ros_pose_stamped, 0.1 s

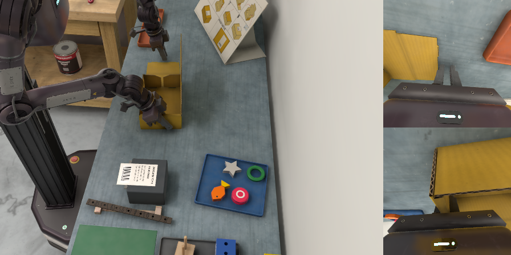R 413 -102 23, 53 -4 -85, 9 100 0, 10. L 411 283 19, 26 -2 -97, 8 100 0, 14. Base. Camera 405 -955 1020, 7 64 -77, 100 -8 2
right_pose: {position: {x: 0.4125, y: -0.1022, z: 0.0229}, orientation: {x: 0.042, y: 0.960, z: -0.011, w: 0.276}}
right_gripper: {position: 0.0096}
left_pose: {position: {x: 0.4113, y: 0.2832, z: 0.0186}, orientation: {x: 0.039, y: 0.991, z: -0.008, w: 0.130}}
left_gripper: {position: 0.0137}
base: {forward: 0.0000, left: 0.0000, turn_left: 0.000}

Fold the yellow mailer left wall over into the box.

right_pose: {position: {x: 0.4123, y: -0.1049, z: 0.0065}, orientation: {x: 0.046, y: 0.957, z: -0.019, w: 0.287}}
right_gripper: {position: 0.0000}
left_pose: {position: {x: 0.4116, y: 0.2803, z: 0.0120}, orientation: {x: 0.039, y: 0.991, z: -0.007, w: 0.130}}
base: {forward: -0.0002, left: 0.0000, turn_left: 0.000}
